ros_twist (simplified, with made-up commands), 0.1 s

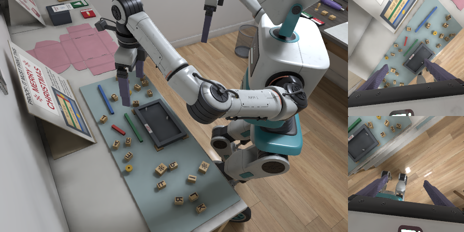R 337 -156 1076, 0 0 -100, 0 -100 0, 128. L 525 273 1079, 0 0 -100, 0 -100 0, 128. Base. Camera 312 829 1626, 8 -65 -75, -98 -20 7

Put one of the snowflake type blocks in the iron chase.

right_twist: {linear: {x: 0.000, y: 0.000, z: 0.000}, angular: {x: 0.00, y: 0.00, z: 0.00}}
right_gripper: {position: 0.128}
left_twist: {linear: {x: 0.000, y: 0.000, z: 0.000}, angular: {x: 0.00, y: 0.00, z: 0.00}}
left_gripper: {position: 0.128}
cmd_vel: {linear: {x: 0.173, y: 0.000}, angular: {z: 0.01}}
